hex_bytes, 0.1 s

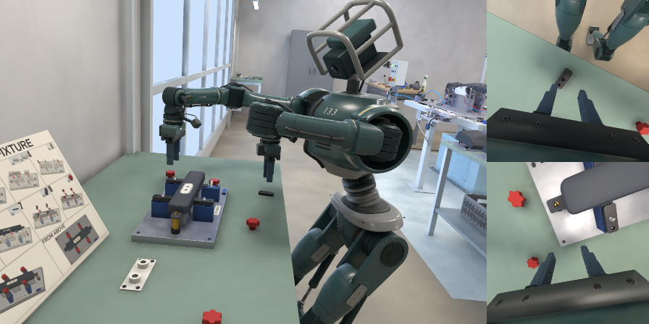R -211 365 1252, 0 100 0, -16 0 -99, 49. L 114 409 1268, 1 100 0, 15 -1 -99, 40. Base. Camera 482, 2 28 96, 100 -7 0

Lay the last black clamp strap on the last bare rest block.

7746CF82F7FC7FD8688D08047D58758067F095AA2E800800800
